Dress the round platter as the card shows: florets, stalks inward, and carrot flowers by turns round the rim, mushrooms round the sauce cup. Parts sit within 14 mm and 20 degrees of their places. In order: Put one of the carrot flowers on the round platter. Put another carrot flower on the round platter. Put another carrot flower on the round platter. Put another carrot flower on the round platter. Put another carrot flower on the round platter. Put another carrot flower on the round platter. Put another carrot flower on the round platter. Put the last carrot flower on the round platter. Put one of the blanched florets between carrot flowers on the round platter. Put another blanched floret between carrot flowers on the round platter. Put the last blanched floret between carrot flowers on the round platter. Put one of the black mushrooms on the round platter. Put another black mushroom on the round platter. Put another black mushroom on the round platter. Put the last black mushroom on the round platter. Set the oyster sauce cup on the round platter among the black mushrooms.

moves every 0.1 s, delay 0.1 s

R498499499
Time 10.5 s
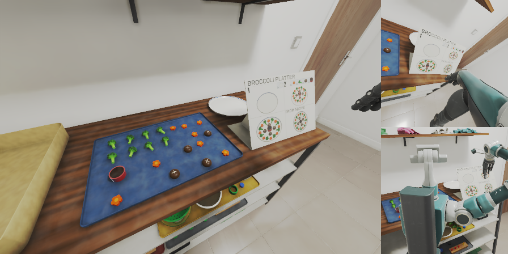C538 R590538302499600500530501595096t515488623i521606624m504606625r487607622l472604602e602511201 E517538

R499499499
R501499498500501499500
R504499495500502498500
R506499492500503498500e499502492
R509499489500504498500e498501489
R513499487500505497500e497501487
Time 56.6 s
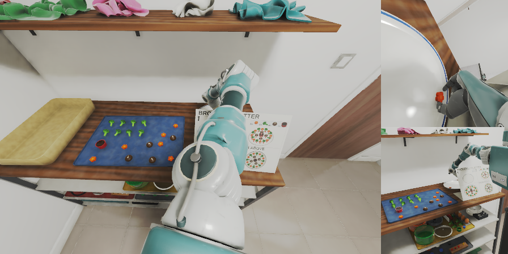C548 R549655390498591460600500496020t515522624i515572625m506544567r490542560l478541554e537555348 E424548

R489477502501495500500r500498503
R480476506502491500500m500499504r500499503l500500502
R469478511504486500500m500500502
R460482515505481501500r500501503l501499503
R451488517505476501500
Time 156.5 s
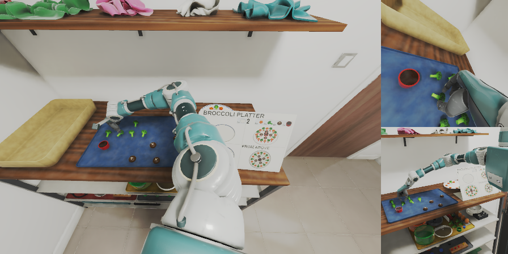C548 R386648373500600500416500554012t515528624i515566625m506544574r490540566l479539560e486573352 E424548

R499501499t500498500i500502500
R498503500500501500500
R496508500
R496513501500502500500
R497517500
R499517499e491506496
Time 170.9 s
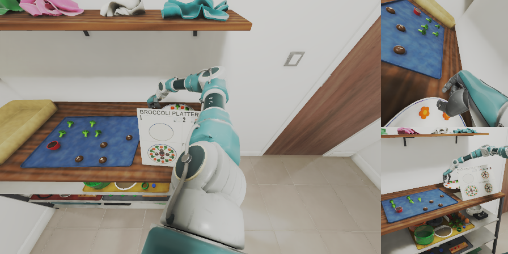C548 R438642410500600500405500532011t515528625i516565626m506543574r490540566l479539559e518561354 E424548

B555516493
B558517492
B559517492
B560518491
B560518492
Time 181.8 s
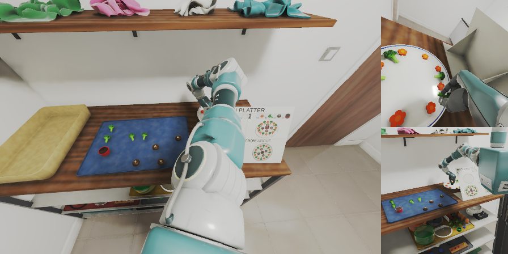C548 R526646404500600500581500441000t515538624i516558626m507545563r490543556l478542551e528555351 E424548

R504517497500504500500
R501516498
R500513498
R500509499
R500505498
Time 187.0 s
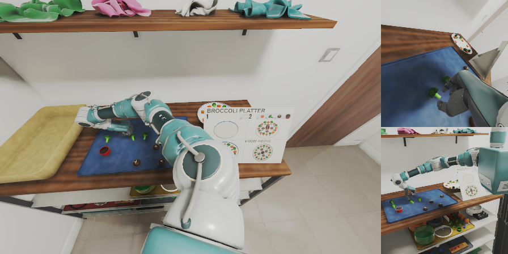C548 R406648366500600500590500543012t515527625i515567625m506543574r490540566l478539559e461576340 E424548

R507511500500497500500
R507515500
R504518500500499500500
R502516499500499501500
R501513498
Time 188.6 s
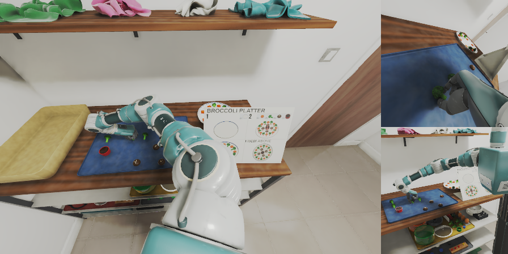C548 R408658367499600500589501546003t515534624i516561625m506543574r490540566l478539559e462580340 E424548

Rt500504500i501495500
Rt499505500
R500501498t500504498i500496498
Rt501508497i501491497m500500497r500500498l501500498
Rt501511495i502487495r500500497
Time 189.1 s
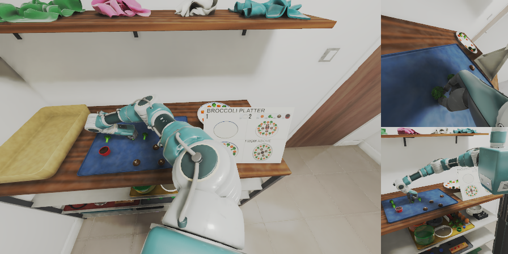C548 R408658367500600500589500546000t515537625i516559626m506543574r490540566l478539559e462580340 E424548

Ri502488496m500500497l501500497
Rm500500497r500500497
R500498498m500500497r500500497l500500498
R500494498m500500497l500500498e498496500
R501487499500500500500t501511497m500500497r500500497l500500498e500491503
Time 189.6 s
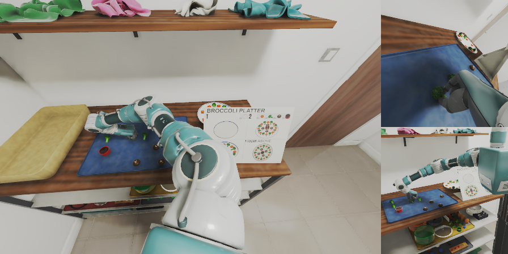C548 R408658367500600500589500546000t515538624i516558625m506544570r490540562l479540556e462580340 E424548

R503481500
R508476506m500500497r500501497l500501498
R515474513500499500500
R524475525500498500500m500500497l500501498
R534478535500497500500
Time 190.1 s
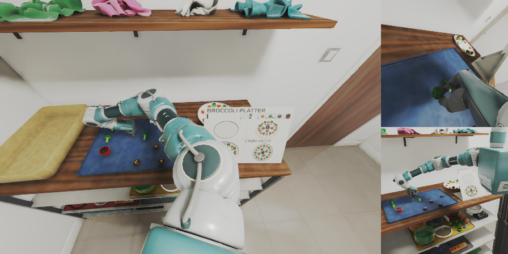C548 R411648370500600500588500547000t515538624i516558625m506544566r490541558l478540553e467574344 E424548

R543484544500496500500m500501498r499501499l500501499
R549491549500496499500
R551496550500495499500e538490511
R552498548500495500500t502511496m500500499r500502499e535490510
R552498546500495500500
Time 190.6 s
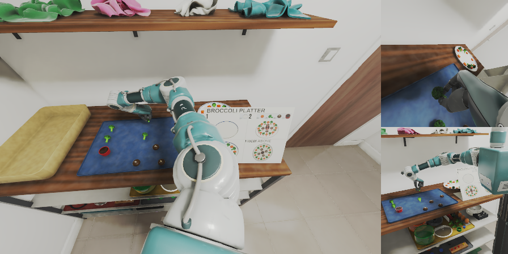C548 R433642393500600500585500553000t515538624i516558625m506545563r490541557l478542551e486569352 E424548

R553499543500496500500
R553499540501496500500
R553499536501495500500
R553498531501495500500
R554498528500495500500
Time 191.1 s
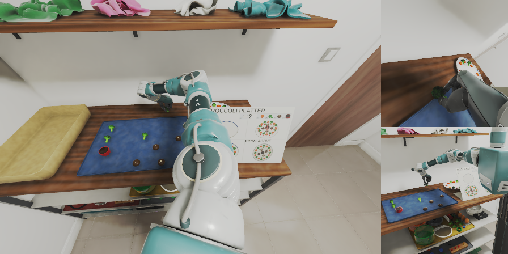C548 R462642417500600500579500561000t516538624i516558625m506545563r490543556l478542551e508564354 E424548

R554499524500495500500
R554499520501496500500
R554499516501496500500
R554499512500495500500
R555499509500495500500
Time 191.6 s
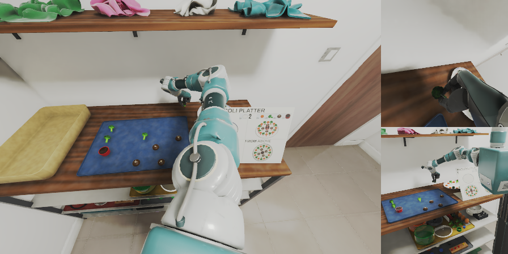C548 R487642429500600500575500567000t516538624i516558625m506545563r490543556l478542551e520560353 E424548

R555499507500495500500
R554502505500496500500
R551507502500496500500
R544512501501496500500e511498497
R535515500501497500500
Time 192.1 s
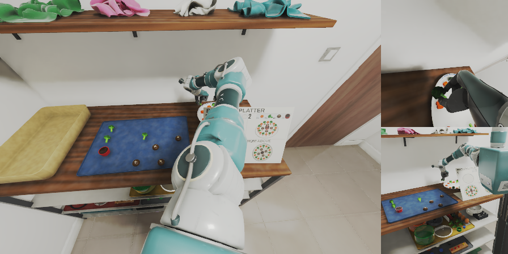C548 R517644433500600500568500573000t516538624i516558625m506545563r490543556l478542551e534553349 E424548

R523517500500498500500
R514518499
R505518499
R502516499501500500500
R499513498
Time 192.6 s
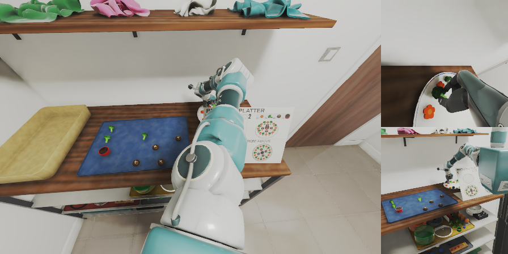C548 R526653434500600500566500575000t516538624i516558625m506545563r490543556l478542551e532555350 E424548

R499509497
R500505498
hold
hold
hold
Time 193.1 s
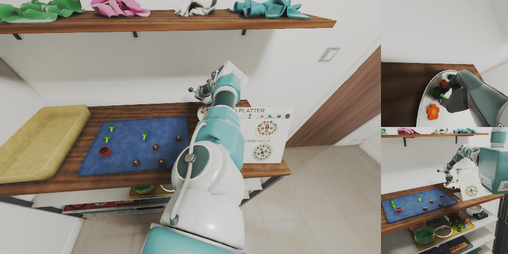C548 R527658434500600500566500575000t516538624i516557625m506545563r490543556l478542551e529557351 E424548

R499500497t501506498i501495498
R499499497t500501500i500501500
Rt500499500
Rt500498500i500501500
R500498497t500497500i500502500
R500497497t500497500i499502500
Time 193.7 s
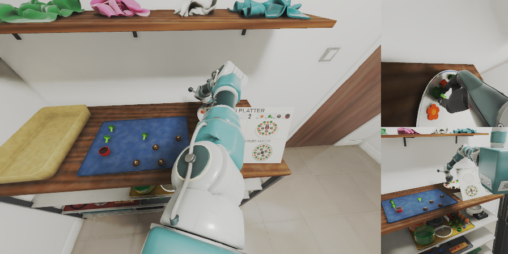C548 R526658434500600500566500575001t516536624i516560625m506545563r490543556l478542551e529557351 E424548

R500494498t500493500i499506500m500499504r500498503l500499501
R500490498i499504500r500497504l501497503
R499485497500499500500m500499508r500498506l501498505
R496481495500498500500i500501500m500500505l500500504
R489478492499495500500m500500504l500500503
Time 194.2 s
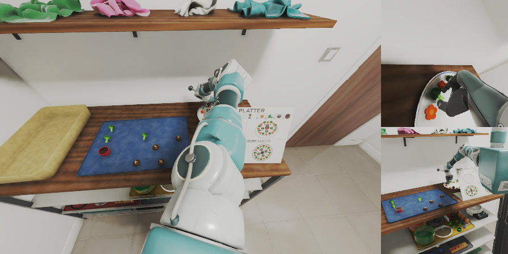C548 R526653434500600500565500576010t515529624i515565625m507543569r490540561l479539555e534554349 E424548

R480477488499491500500m500500502r500500502
R467479483500486500500m500500502r500500502l500500502
R457483478500482500500m500500502r500500502l501500502e514494493
R448490475500478500500m500500502r500500502
R443496473500475500500m500500502r500500502
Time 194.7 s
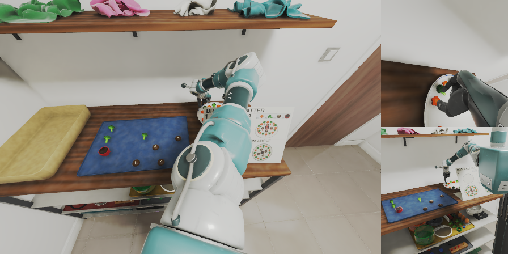C548 R513643427500600500550500587011t515529624i515566625m507543572r490541564l478539558e541549346 E424548

R441499472499474500500l500500501
R440500472499475500500
R440500472500475501500
R441500472500474501500
R442499472500474500500
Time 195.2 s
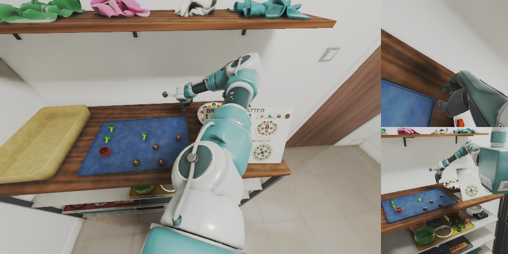C548 R483642414500600500506500600011t515529624i515566625m507543574r490541566l479539560e540549347 E424548

R441500472500474500500
R441500472500475500500
R441500472499475501500
R441500472500474500500
R441499472500474500500
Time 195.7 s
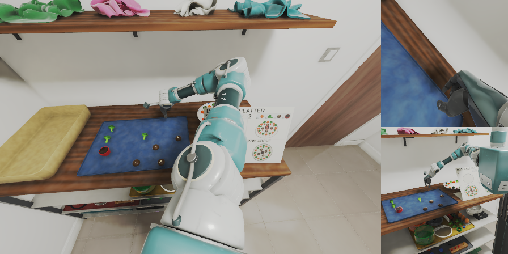C548 R449642398500600500456500590011t515529624i515566625m507543574r490541566l479539560e529555351 E424548

R441499472500475501500
R442499473500475501500
R442499472500474500500
R442499472500474500500
R442501472500475501500e458514502
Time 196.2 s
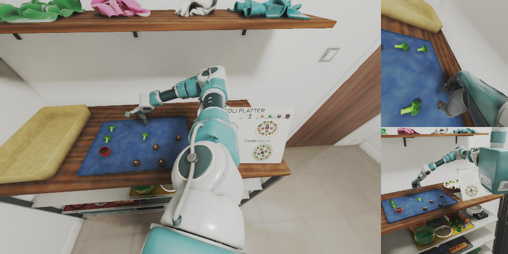C548 R421642385500600500423500564011t515529624i515566625m507543574r490541566l479539560e516562354 E424548

R442502472500475501500e453512500
R442503473501474500500e450514496
R443505473501475500500e448517492
R448507474501477500500
R453506476501479501500
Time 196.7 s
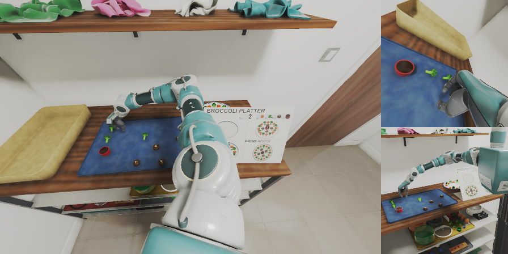C548 R391644371501600500403501523011t515529624i515566625m507543574r490541566l479539560e492569353 E424548

R464505481500483501500
R474504486500488501500
R486503492501493500500
R495502496501497500500
R500500498
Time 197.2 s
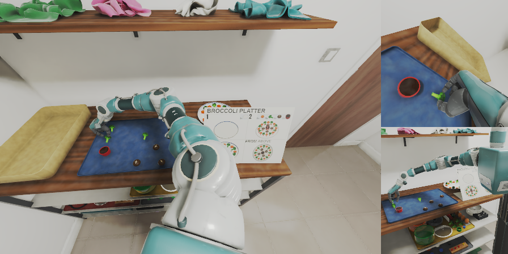C548 R373648363500600500400500495011t515529624i515566625m507543574r490541566l479539560e474576347 E424548

hold
hold
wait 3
R502499498
hold
hold
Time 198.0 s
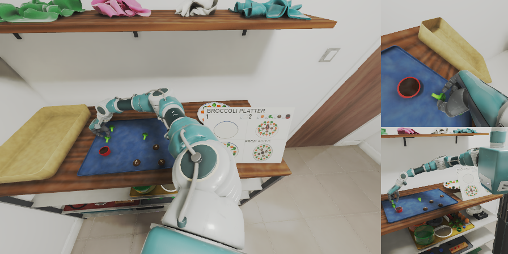C548 R373648363500600500400500495011t515529624i515566625m507543574r490541566l479539560e474576347 E424548

hold
R500501499t500497500i500502500
R498503498
R497508498
R496512497
R498516498
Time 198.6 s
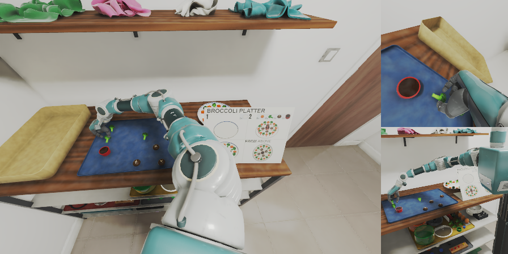C548 R372651363500600500400500495014t515526624i515567625m507543574r490541566l479539560e471579345 E424548

R499517498
R500515498
R501511499
hold
R502501498
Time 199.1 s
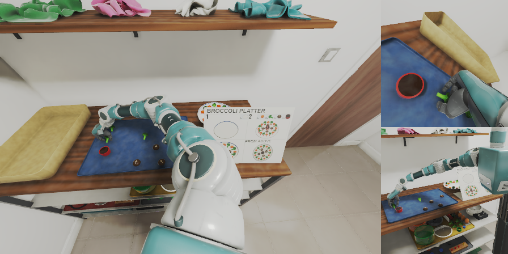C548 R371658363500600500400500495014t515526624i515567625m507543574r490541566l479539560e469583343 E424548

hold
hold
Rt500505500i500496500
hold
Ri500495500
Rt499504500i500494500
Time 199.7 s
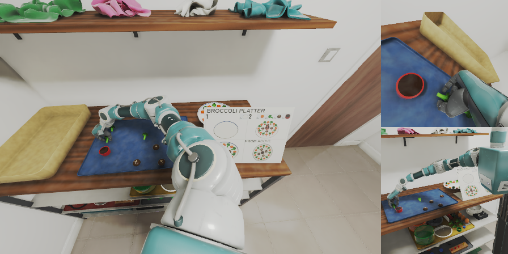C548 R370658363499600500400499495009t515530624i515565626m507543574r490541566l479539560e469583343 E424548

Rt500503500i501494500
Rt500504500i501493500
Rt500504500i501493499
Rt500504500i501493499
Rt500504500i501493499
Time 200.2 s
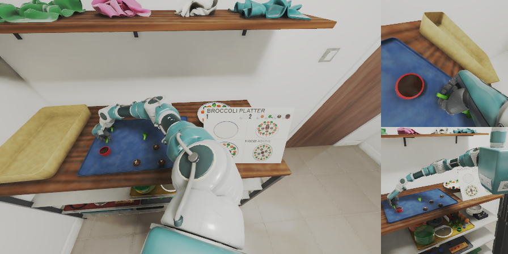C548 R370658363499600500400499495001t515535624i516558626m507543574r490541566l479539560e469583343 E424548

Rt500502499i500496499
Rt500506498i501492497m500500498r500500498l500500499
Rt501510496i502489495m500500497r500500497l501500497
Ri502489496m500500497
Rt501511496i502489496m500500497r500500497l501501497
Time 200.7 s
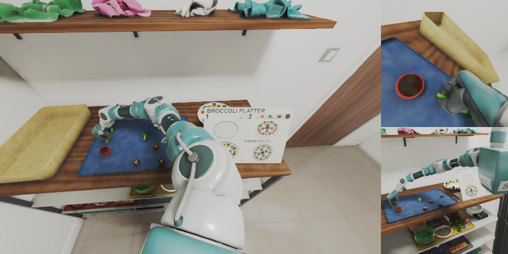C548 R370658363499600500400499495000t515536624i516556625m507544572r490541564l479539559e469583343 E424548

R502498498m500500497r500500497l501500497
R502495498t501510497m500500497
R502488499m500500497r500500497l500500498
R503480499500501500500e504488506
R508475502500504500500m500500497r500501497l500500498
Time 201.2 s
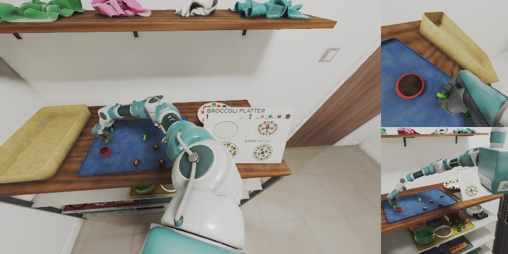C548 R371655363500600500400500495000t515536624i516556625m507544568r490540560l479540554e471580344 E424548

R517474506500507500500
R528476512500512500500m500500497r500501498l500501498
R538478518500517500500
R547484523500521500500
R554491526499524500500m500501498r499501499l500501499
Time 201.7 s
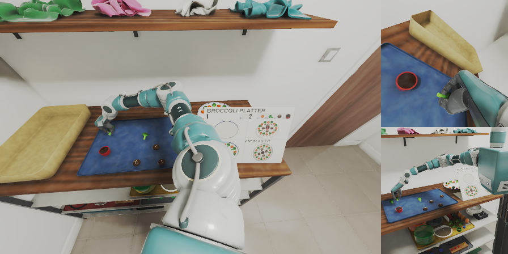C548 R384643370500600501401500516000t515536624i516556625m507544564r490541557l478541552e489569352 E424548

R557496528499526500500
R558499528500527500500
R558500528500527500500
R558499528500527500500
R558499529499527500500
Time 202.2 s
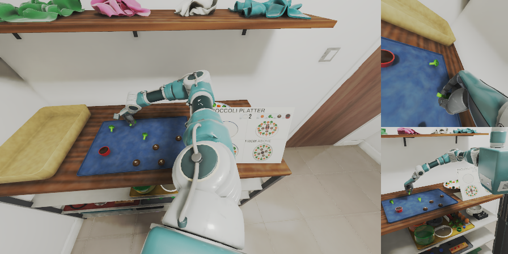C548 R410642384500600500417500556000t515536624i516556625m507545562r490542556l478542551e508564355 E424548

R558500529500526500500
R558500529500526500500
R558499528500527500500
R557499528500527500500
R556500528500526499500
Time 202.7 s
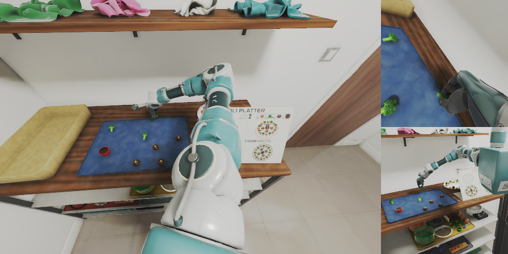C548 R443641402499600500457500590000t515536624i516556625m507545562r490542556l478542551e526557352 E424548

R550499526500523499500
R542499521500519500500
R532499515500514500500
R521499509500510500500
R511499504t502511497r500501499
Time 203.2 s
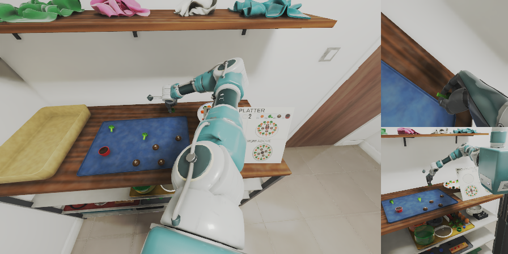C548 R464642413499600500491500600000t515536624i516556625m507545562r490542556l478542551e531553350 E424548

R504499501501502499500
hold
R500499498500500500500
hold
hold
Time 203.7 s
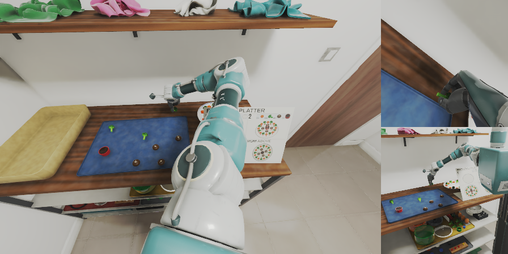C548 R466642414500600500494500600000t516536624i516556625m507545562r490543556l478542551e532553350 E424548

B498499500
B492497500
B483495500
B473492500
B464489499
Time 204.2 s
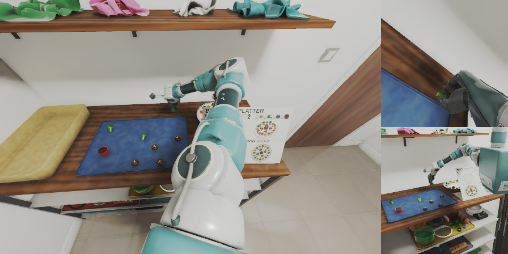C548 R467642414500600500494500600000t516536624i516556625m507545562r490543556l478542551e533553350 E424548

B457486499
B451484500
B445482500
B440481500
B437480500
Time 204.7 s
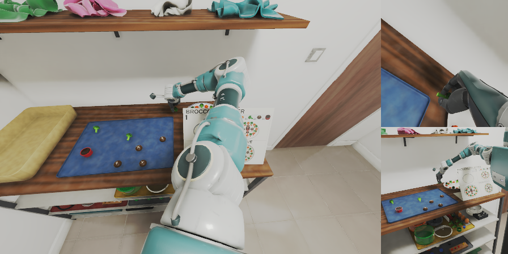C548 R467642414500600500494500600000t516536624i516556625m507545562r490543556l478542551e536553350 E424548

B436480500
B436479500
B436479500
B438480500
B441482500
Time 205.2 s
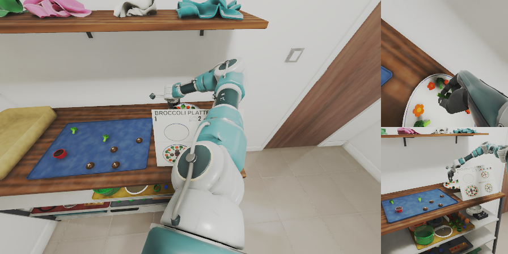C548 R466642414500600500494500600000t516536624i516556625m507545562r490543556l478542551e535553350 E424548

B446483500
B452485500
R499500499 B460487499
B467489499
B475492500
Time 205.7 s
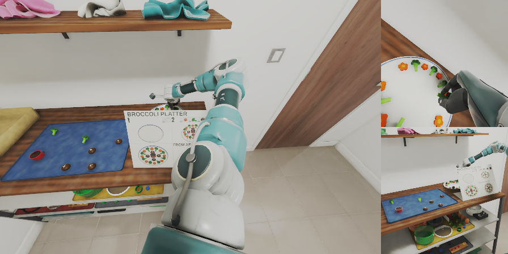C548 R466641414500600500494500600000t516536624i516556625m507545562r490543556l478542551e532553350 E424548

B484495501
B493498500
hold
hold
hold
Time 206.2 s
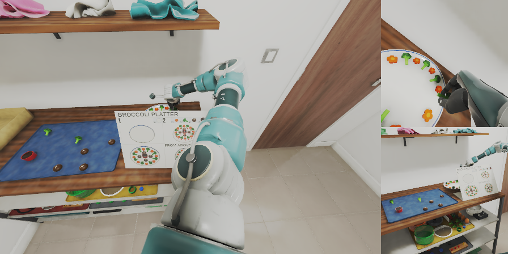C548 R466641414500600500494500600000t516536624i516556625m507545562r490543556l478542551e531553350 E424548

hold
hold
hold
hold
hold
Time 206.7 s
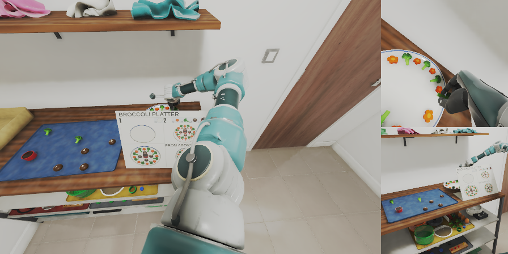C548 R466642414500600500494500600000t516536624i516556625m507545562r490543556l478542551e532553350 E424548

R500506499
R500512499
R499516500
R498516500
R498517500
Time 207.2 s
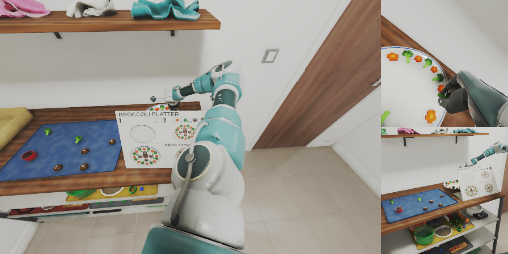C548 R466647415500600500494500600000t516536624i516556625m507545562r490543556l478542551e529555351 E424548

R499517500
R499516499
R500513499
R501511498
R501508499
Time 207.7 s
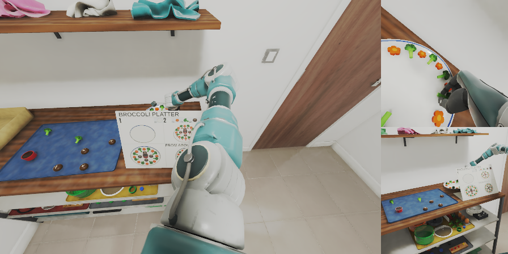C548 R465656415500600500494500600000t516536624i516556625m507545562r490543556l478542551e525558352 E424548

R500504499
hold
hold
Rt501506498i500495498
R500501498t500501500i500501500
R500500498t500499500
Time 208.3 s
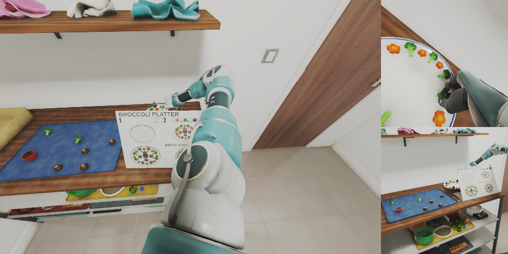C548 R465657416500600500494500600000t515536624i516556625m507545562r490543556l478542551e524559353 E424548

Rt500498500i500502500
R500499498t500497500i500502500
R500498498t500497500i499503500
R500494498t500493500i499507500m500499504r500499504l500499503
R501489498t500495500
